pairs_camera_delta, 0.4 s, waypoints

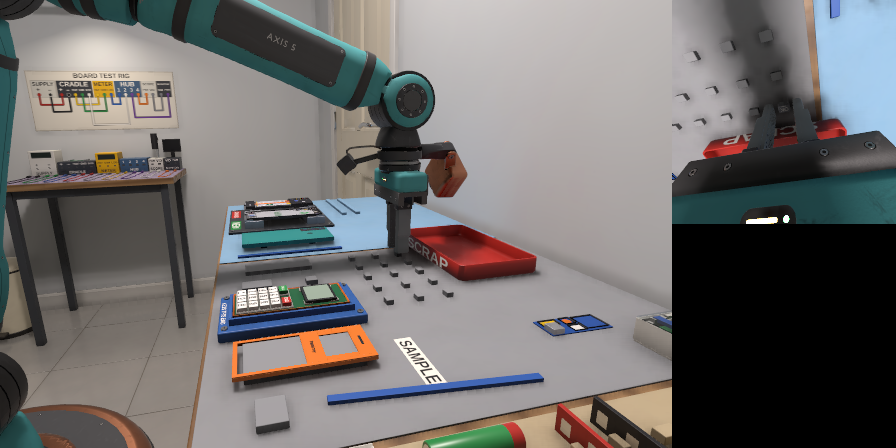R 103 31 654, 2 97 24, -23 -22 95, 24. Camera 211, -2 -97 -24

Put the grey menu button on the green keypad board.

position x=-1 y=-9 z=-4 rotation rx=+0.0 ry=+0.0 rz=+0.1 grip=-11
